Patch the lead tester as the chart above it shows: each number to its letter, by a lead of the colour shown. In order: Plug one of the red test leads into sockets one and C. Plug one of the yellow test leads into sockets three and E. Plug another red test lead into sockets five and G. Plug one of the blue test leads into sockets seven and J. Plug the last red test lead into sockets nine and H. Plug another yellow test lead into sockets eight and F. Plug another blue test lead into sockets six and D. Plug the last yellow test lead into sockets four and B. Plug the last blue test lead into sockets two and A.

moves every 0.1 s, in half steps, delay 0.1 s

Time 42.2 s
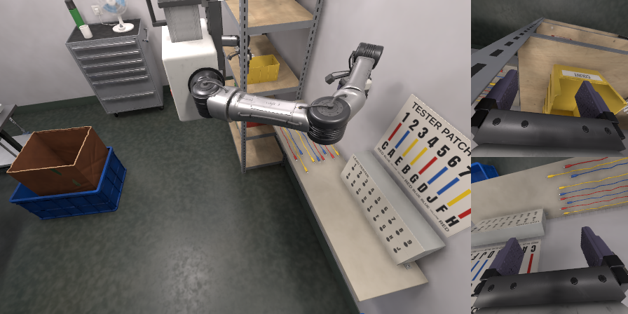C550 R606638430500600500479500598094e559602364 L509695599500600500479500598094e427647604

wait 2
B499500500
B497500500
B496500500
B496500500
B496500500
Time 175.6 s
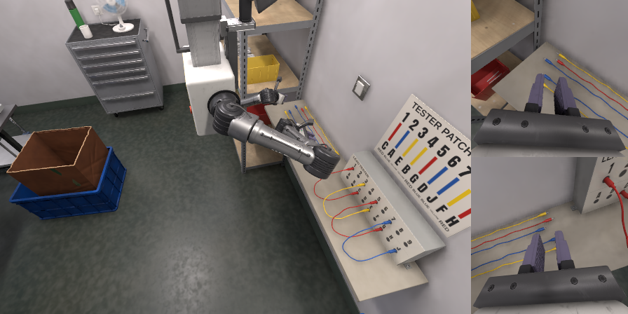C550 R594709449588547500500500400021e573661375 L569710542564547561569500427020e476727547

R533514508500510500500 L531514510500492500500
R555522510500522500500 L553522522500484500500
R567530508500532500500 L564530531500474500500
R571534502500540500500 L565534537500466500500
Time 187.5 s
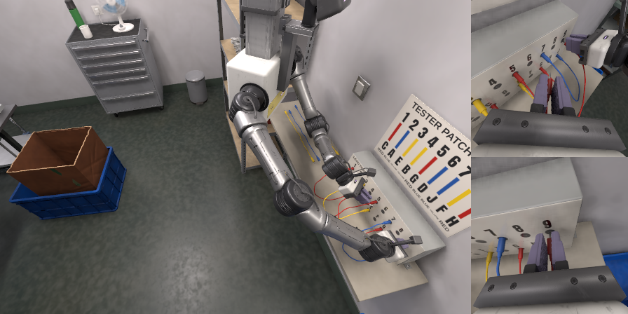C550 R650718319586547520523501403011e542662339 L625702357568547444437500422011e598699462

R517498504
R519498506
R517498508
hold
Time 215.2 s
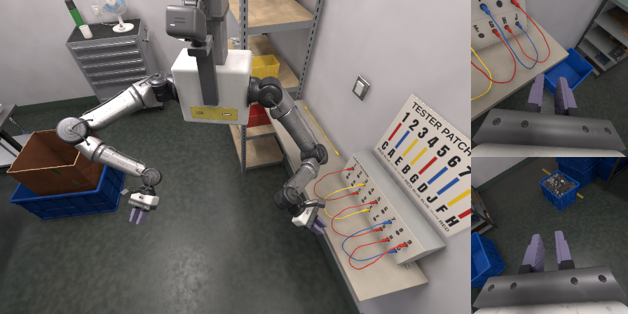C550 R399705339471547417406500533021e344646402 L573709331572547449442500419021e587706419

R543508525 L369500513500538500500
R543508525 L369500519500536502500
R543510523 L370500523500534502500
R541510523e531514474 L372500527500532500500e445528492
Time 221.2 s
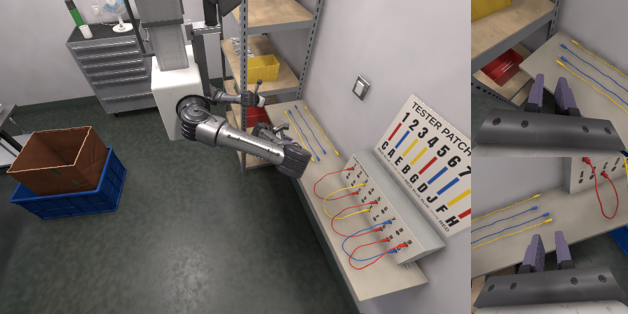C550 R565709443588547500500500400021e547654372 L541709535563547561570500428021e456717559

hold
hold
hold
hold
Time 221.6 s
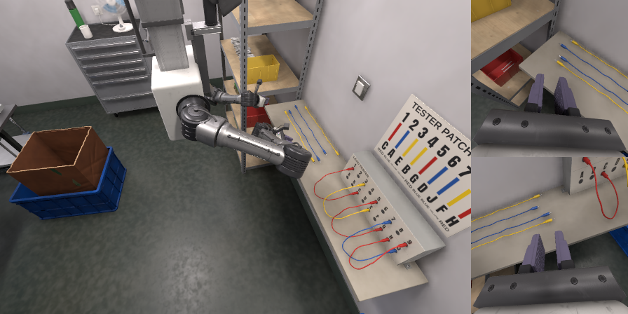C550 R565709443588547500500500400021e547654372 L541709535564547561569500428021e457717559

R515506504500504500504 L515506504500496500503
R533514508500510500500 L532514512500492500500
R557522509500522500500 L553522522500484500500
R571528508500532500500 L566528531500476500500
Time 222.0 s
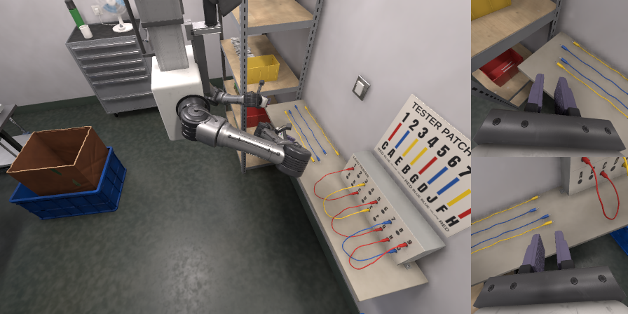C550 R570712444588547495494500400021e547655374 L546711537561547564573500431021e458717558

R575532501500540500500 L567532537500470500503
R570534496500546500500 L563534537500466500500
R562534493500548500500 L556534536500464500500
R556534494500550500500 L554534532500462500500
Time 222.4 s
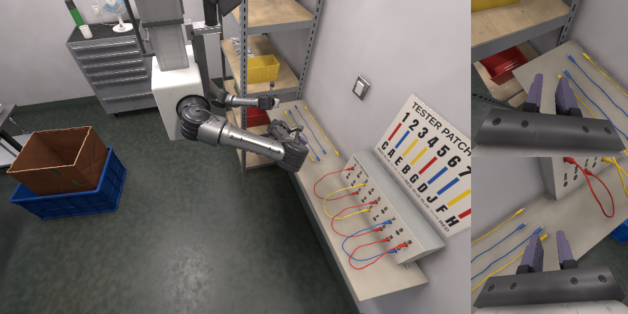C550 R586719444582547468464500407025e548662383 L560718545544547577587500450024e470716551

R552534498500550500500 L552534530500462500500
R547534503500548500500 L553536526500462500500
R541538509500546500500 L553540522500464500500
R538544514500540500500 L552544516500470498500
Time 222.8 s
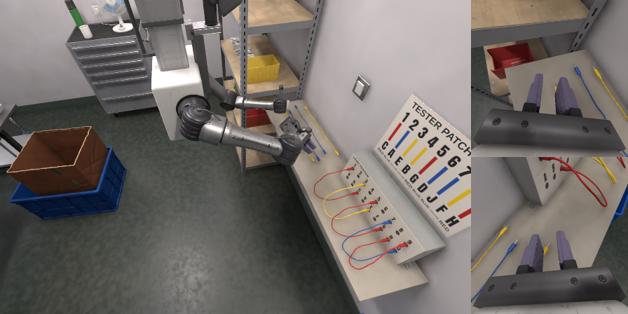C550 R597726444565547440432500427025e547670398 L572727551520547586597500477024e484713541

R530554515500530500500 L542554511500478498500
R519560512500522500500 L529560507500484500500
R507550507 L512550501
R502534504 L504532500498498500500
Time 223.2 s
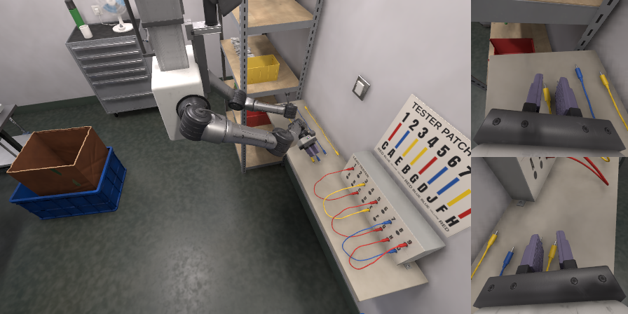C550 R603738447550547427418500443025e543678417 L580738554506546588600500493024e497705531

R500516500 L500518500
hold
R502500500
hold
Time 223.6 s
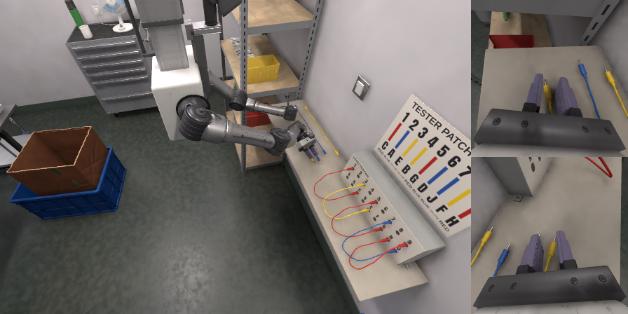C550 R603741447551547428418500443025e541681420 L580741554506547588600500493024e498704529

R500502502 L502502500
R504510504502502500500 L506510499
R508520503502504500500 L508516497500498500500
R506524501 L504522500
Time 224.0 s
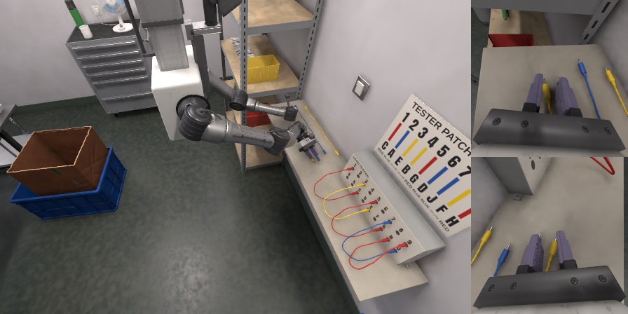C550 R604743447550547427418500443025e540681421 L581743554506547588600500493024e499704528

R500524502 L502524500
R498520500 L500520498
R498512502 L500512498
R502506500 L500506500
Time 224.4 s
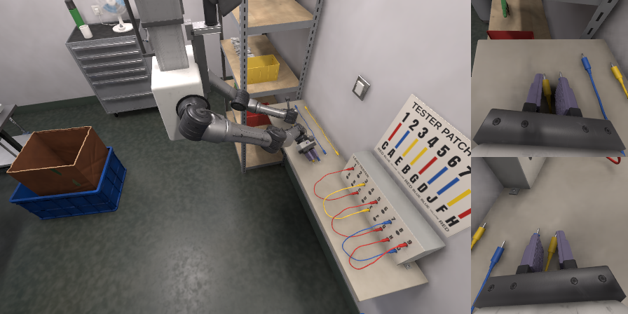C550 R604747447549547427417500444025e537684426 L581747553505547588600500494024e501702526

hold
hold
R500504500500500500475 L500504502500500500477
hold
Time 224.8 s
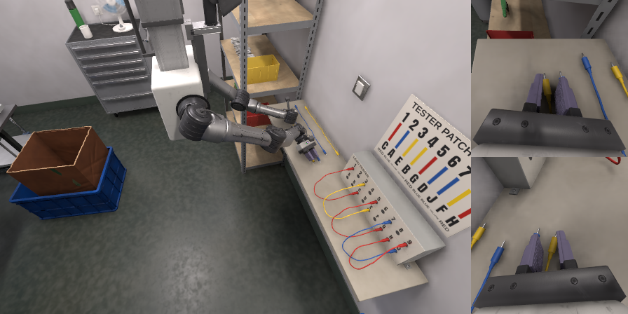C550 R604747447549547427417500444026e537684427 L581747553505547588600500494023e501702525

hold
hold
hold
hold
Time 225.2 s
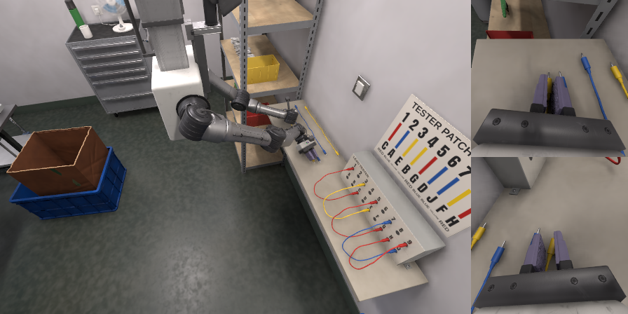C550 R605747447549547427417500444014e537684427 L581747553505547588600500494011e501702525

hold
hold
L498502500
R496492498 L494490501
R494476499502498500500e520480467 L492474499500502500500
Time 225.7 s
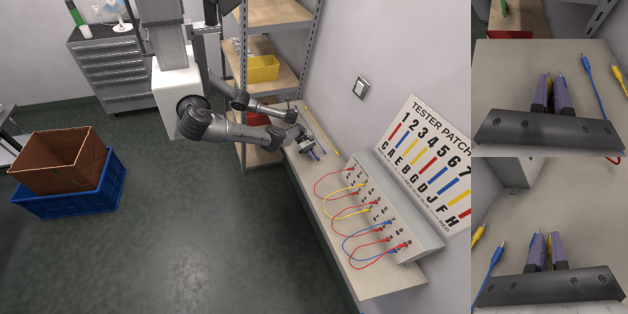C550 R604747447549547427417500444011e537684427 L581747553505547588600500494011e501702525

R496448498500490500500 L493448495500506500500
R500424502500482500500 L496424486500512500500
R500408500500472500500 L493408475502522500500
R496402498500462500500 L489404459502530500500
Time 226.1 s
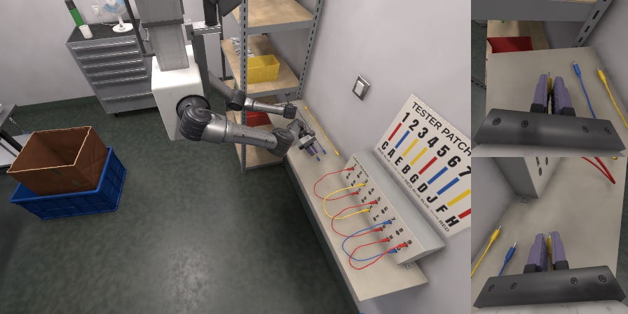C550 R603735448557547433423501436011e543678416 L580734551512547587599500487011e496706531

R489406493500456500500 L485410441500534500500
R485414492498452500500e522428409 L484418429500536500500
R479420492498448500500e514428412 L483424419502538500500
R471426495500446500500e504436409 L480426414502540500500
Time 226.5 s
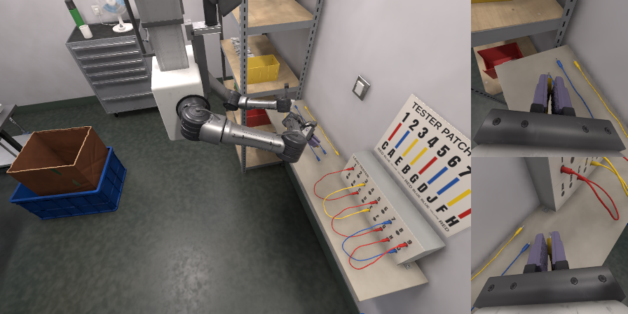C550 R601715447576547456450500414011e550663396 L576715538534547581592499461011e489710536

R463426494500448500500e498436416 L475426408500538500500
R457426493500452500500 L471428407500536502500e490514465
R452428487500458500500 L468430411502532500500e482526432
R450434482500464500500 L464438418500526500500e476526416
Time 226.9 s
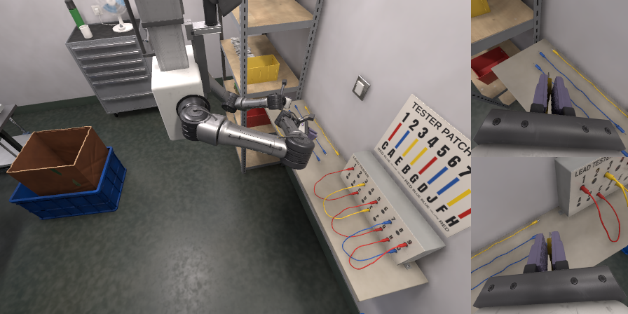C550 R592699446587547487485501401011e549649378 L570699519556547568578500437011e487712534

R460452482500476500500 L469454439500516500500e481520424
R475468489500488498500 L480468464502508500500e485512443
R490484497500494498500 L492484487502504500500e493506471
L498494496
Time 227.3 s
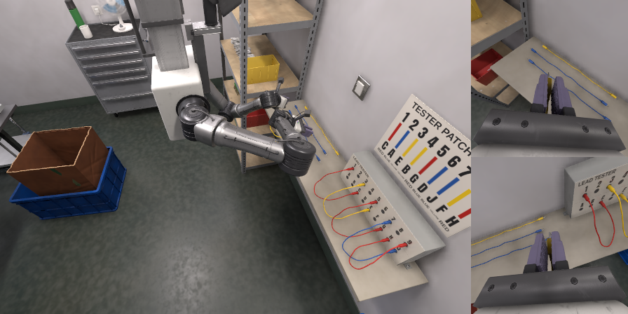C550 R585690442588547500500500400011e546641366 L564690507563547562570500429011e483717519

hold
R500500498
hold
R500500500 B503500495
B509500486
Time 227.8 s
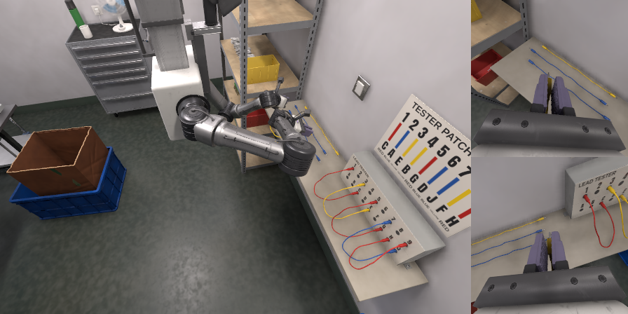C550 R584690442588547501501500400011e546641365 L564689507563547562570500429011e483717517

B516500476
B522500466
B528501457
B534503449
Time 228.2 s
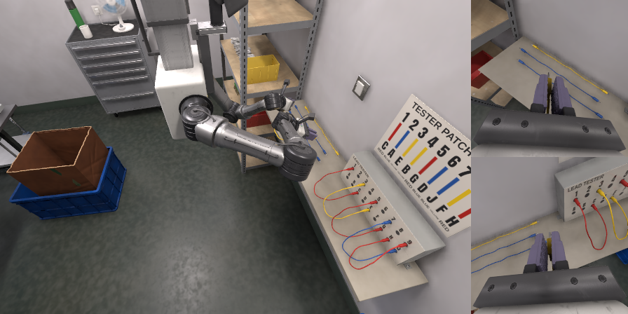C550 R589690434588547495494500400011e545641359 L573689500567547558565500424011e493717515

B539504442
B544506435
B548509430
B551512425
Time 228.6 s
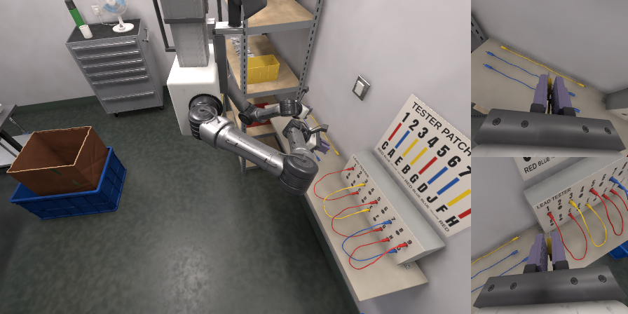C550 R599690412586547479477500403011e543641347 L595689480576547545551500414011e518717510

B553516422
B553520421
B552523420
B550526421
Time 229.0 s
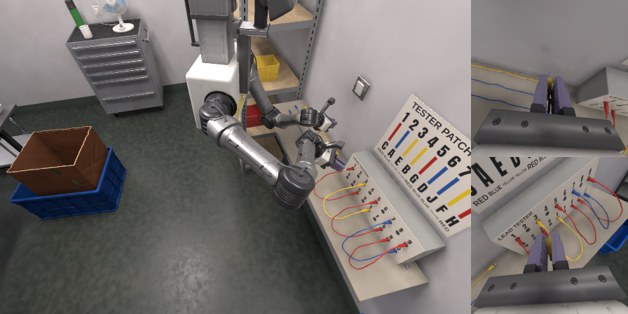C550 R607689386579547460455500411011e537641335 L619689453584547526530500404011e551717500

B547528423
B543529426
B538529430
B533528436
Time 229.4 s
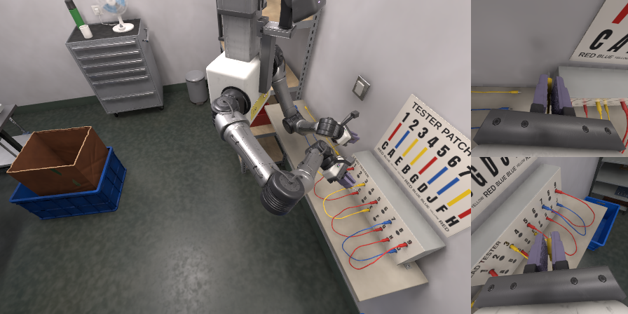C550 R608689365567547443435500424011e528641332 L635689427588547506506500400011e580717488

B527526443
B522524450
B518521458
B513516468
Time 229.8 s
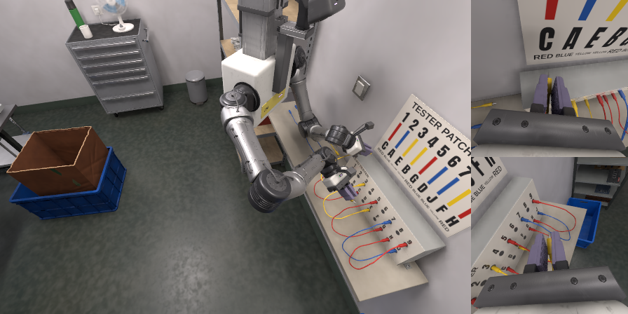C550 R604689352556547432422500437011e519641334 L642689409588547490488500401011e598717479

B509511477
B505506487
hold
hold
